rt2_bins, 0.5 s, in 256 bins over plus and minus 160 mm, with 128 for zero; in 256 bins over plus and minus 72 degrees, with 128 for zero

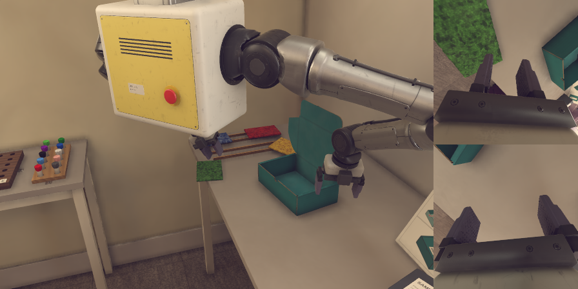R 246 -338 952, 11 18 -98, 48 -87 -11, 94. L 354 163 894, 27 -36 -89, 21 -89 42, 39. Base. Camera -692 -619 1565, 72 53 -44, 57 -82 -6

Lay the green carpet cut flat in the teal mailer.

0 128 128 128 128 128 128 1 98 192 103 97 132 155 160 128 128 128
